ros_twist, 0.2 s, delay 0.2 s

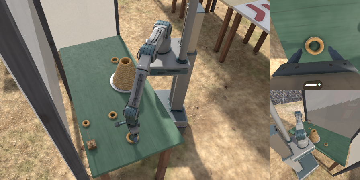R 295 644 49, 0 0 -100, 34 -94 0, 93. Base. Camera 293 1309 1207, -2 -66 -75, -100 3 0

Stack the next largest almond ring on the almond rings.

twist: {linear: {x: 0.000, y: 0.000, z: 0.000}, angular: {x: 0.00, y: 0.00, z: 0.00}}
gripper: {position: 0.093}
cmd_vel: {linear: {x: 0.000, y: 0.000}, angular: {z: 0.00}}
